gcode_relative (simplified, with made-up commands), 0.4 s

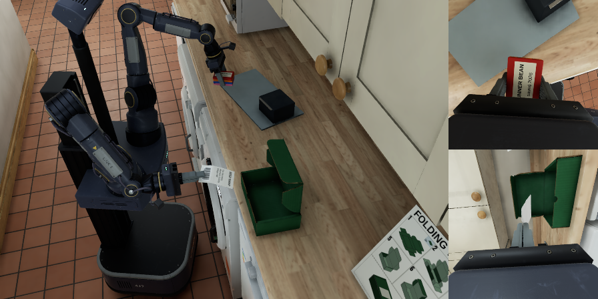R 407 -308 185, 97 26 0, 0 0 -100, 0. L 416 317 133, 28 -3 -96, -9 -100 0, 57. Base. Camera 615 -1187 1164, -10 71 -69, 99 10 -5

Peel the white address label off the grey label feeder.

T1 G91 G1 X0.0 Y0.1 Z0.0 A0.0 B0.0 C0.0 S0.0
T2 G91 G1 X0.0 Y0.1 Z0.0 A0.0 B0.0 C0.0 S51.7
M100 (base) 3.3 -12.3 0.5
